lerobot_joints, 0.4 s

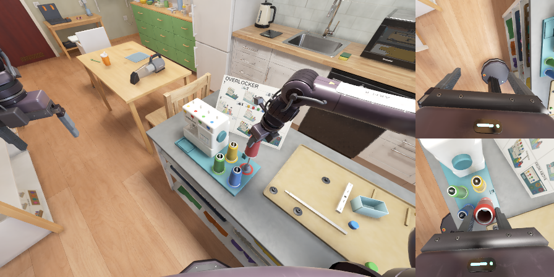R joints 95 55 -99 101 -70 -4 -69, 539 -234 230, 24 11 -96, 42 -91 0, 46. L joints -23 138 20 97 -73 42 138, 466 384 397, -4 0 -100, 29 -96 -1, 110. Torso joints 820. Base. Head -6 48. Camera 134 -7 728, 66 -6 -75, -10 -100 0
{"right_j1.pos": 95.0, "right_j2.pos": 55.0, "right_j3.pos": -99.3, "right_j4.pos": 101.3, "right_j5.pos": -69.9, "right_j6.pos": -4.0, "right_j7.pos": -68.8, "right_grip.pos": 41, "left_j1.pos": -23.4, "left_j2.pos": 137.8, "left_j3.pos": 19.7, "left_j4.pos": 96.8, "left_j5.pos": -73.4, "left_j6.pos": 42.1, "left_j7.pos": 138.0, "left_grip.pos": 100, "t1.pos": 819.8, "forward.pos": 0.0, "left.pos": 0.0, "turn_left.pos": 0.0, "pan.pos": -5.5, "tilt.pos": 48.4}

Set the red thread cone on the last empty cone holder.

{"right_j1.pos": 87.9, "right_j2.pos": 54.7, "right_j3.pos": -101.7, "right_j4.pos": 99.2, "right_j5.pos": -61.7, "right_j6.pos": -8.7, "right_j7.pos": -72.0, "right_grip.pos": 32, "left_j1.pos": -23.5, "left_j2.pos": 137.8, "left_j3.pos": 19.7, "left_j4.pos": 96.8, "left_j5.pos": -73.4, "left_j6.pos": 42.1, "left_j7.pos": 138.0, "left_grip.pos": 100, "t1.pos": 819.8, "forward.pos": 0.0, "left.pos": 0.0, "turn_left.pos": 0.0, "pan.pos": -5.5, "tilt.pos": 48.4}
